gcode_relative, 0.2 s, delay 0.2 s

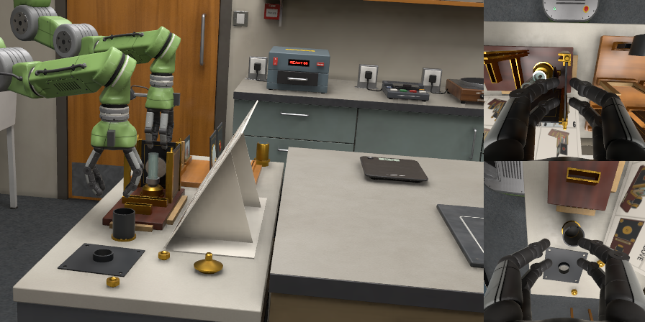R 486 -366 116, 0 0 -100, 99 13 0, 42, tips 19 -29 147, 18 29 147, -18 29 147, -18 -29 147. L 510 -32 142, -1 -2 -100, 1 100 -2, 15, tips 18 15 146, 18 -15 146, -18 -15 146, -18 15 147. Base. Camera 863 -1706 543, -8 97 -25, 99 9 6

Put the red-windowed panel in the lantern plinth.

T1 G91 G1 X0.0 Y0.0 Z0.0 A0.0 B0.0 C0.0 S42.0
T2 G91 G1 X-0.4 Y0.2 Z12.2 A0.0 B0.0 C0.0 S16.3
T2 M100 (thumb) 0.0 0.9 -0.2
T2 M100 (ring) 0.0 1.1 0.0
